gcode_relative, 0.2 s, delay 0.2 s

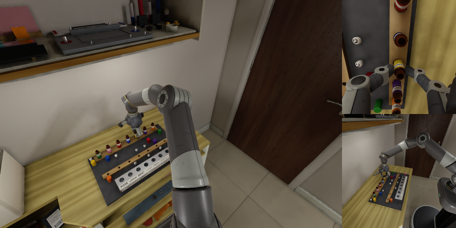R 743 -98 63, 7 1 -100, 99 7 7, 20, tips 0 -22 177, 30 123 158, 0 21 179, -30 120 161. Base. Camera 11 109 840, 64 -42 -64, -56 -83 0

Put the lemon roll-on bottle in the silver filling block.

G91 G1 X0.1 Y-0.1 Z0.5 A0.0 B0.0 C0.0 S3.1
M100 (thumb) 0.0 2.1 -0.5
M100 (index) 0.0 -6.9 5.2
M100 (middle) 0.0 -3.0 -1.0
M100 (ring) 0.0 -7.2 5.5
